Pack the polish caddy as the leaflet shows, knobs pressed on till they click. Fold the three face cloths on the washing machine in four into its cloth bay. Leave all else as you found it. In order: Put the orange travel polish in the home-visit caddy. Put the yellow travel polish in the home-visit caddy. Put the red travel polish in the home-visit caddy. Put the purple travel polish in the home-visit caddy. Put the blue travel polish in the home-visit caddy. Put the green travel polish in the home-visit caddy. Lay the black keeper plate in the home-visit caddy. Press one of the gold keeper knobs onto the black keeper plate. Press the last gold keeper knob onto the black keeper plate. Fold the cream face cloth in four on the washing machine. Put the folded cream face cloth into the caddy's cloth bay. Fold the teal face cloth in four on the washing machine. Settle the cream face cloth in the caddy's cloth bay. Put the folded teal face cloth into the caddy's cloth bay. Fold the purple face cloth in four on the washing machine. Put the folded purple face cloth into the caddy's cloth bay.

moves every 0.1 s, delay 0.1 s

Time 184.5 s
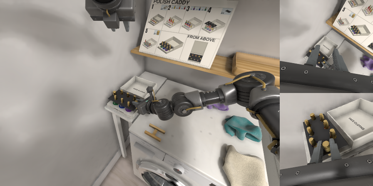C541 R489624370439546565573500568019e592565328 L480526360503563578600501495035e422477282 E497541

R500505499
hold
hold
R500506499
R500507499
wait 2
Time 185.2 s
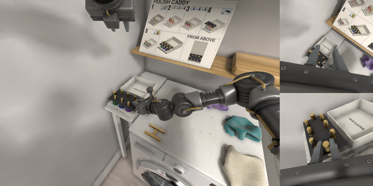C541 R489624370439545565573500568019e592565328 L480526360503563578600501495035e422477282 E497541

R500508499
R500509499
hold
hold
R500510499
